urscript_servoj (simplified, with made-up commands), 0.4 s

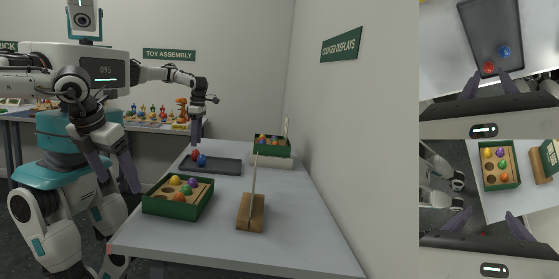R joints 86 75 -87 118 106 -71 -43, 397 -238 921, 5 42 -91, 99 -12 0, 100. L joints 79 93 -85 130 87 -85 46, 304 385 875, 0 0 -100, 15 -99 0, 54. Torso joints 337. Base. Camera 847 -767 1200, -37 90 -24, 92 39 5
right: servoj([1.5031, 1.3092, -1.5146, 2.0530, 1.8450, -1.2407, -0.7576])
right: rq_move(56)
left: servoj([1.3725, 1.6176, -1.4839, 2.2682, 1.5108, -1.4780, 0.8082])
left: rq_move(148)
set_torso([0.337])
set_base([0.000, 0.000, 0.0000])

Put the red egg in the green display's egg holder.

left: servoj([1.3629, 1.6211, -1.4920, 2.2676, 1.4965, -1.4664, 0.8070])
